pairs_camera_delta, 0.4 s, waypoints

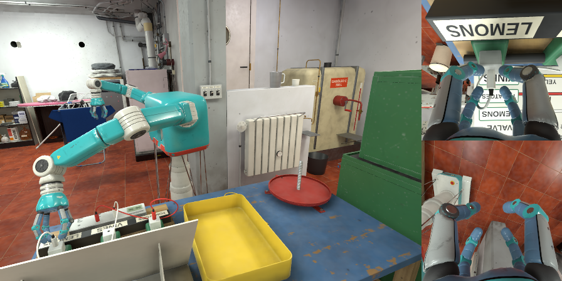R -739 -158 1520, 3 95 30, 7 -30 95, 48, tips 0 -31 123, 31 0 123, 0 30 123, -30 0 123. L -463 286 680, 24 94 -25, 46 12 88, 38, tips 0 23 122, 23 0 123, 0 -28 123, -27 0 123. Base. Camera 569, -3 -95 -30

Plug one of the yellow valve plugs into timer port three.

R: position x=+0 y=+0 z=+0 grip=+1 thumb thumb_x=+0 thumb_y=+1 thumb_z=+0 index index_x=-1 index_y=+0 index_z=+0 middle middle_x=+0 middle_y=+0 middle_z=+0 ring ring_x=+0 ring_y=+0 ring_z=+0 | L: position x=-5 y=-20 z=+6 grip=+9 thumb thumb_x=+0 thumb_y=+7 thumb_z=+1 index index_x=+7 index_y=+0 index_z=+0 middle middle_x=+0 middle_y=-2 middle_z=+0 ring ring_x=-3 ring_y=+0 ring_z=+0 | base forward=+0 left=+0 turn_left=+0.0
